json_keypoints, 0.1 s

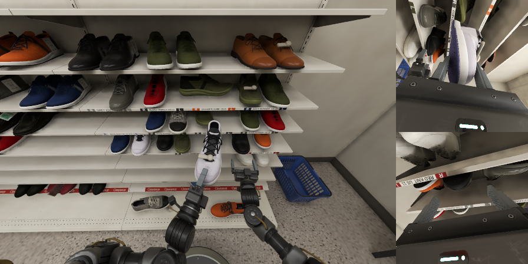R 593 -263 732, 99 -10 0, 10 99 0, 110. L 417 -28 884, 91 -40 12, -11 5 99, 53. Base. Head 0 42. Camera 135 0 1375, 74 0 -67, 0 -100 0
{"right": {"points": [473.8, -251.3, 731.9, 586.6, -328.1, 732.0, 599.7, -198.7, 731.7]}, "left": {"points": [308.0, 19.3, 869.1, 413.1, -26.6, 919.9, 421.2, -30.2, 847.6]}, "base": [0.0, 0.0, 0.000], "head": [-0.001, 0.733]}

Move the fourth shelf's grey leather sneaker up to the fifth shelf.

{"right": {"points": [473.9, -222.3, 732.7, 586.7, -299.1, 732.8, 599.9, -169.7, 732.6]}, "left": {"points": [307.9, 84.2, 864.8, 412.7, 39.9, 914.3, 421.9, 36.9, 852.2]}, "head": [0.000, 0.733]}
